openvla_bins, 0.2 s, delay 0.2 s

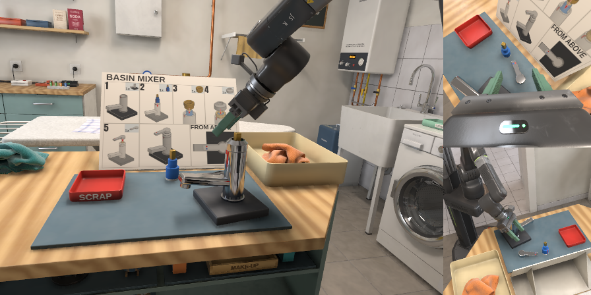R 6 -51 746, -61 63 48, 38 -30 88, 65. Camera 330, 6 -95 -29

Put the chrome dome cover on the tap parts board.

136 130 93 123 124 129 157
